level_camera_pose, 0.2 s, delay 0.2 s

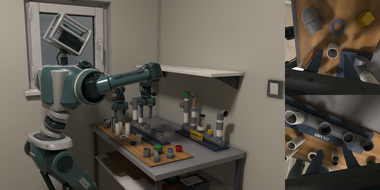R 25 411 1637, -1 100 1, 90 1 -43, 47. L -155 481 1827, 0 100 1, 92 0 40, 47. Base. Camera 568, 0 17 99, 100 -1 0
R506603659499600501590501457047 L461620707500600501592500540047 B500500500

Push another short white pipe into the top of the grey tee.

L461629707500600501592500540047
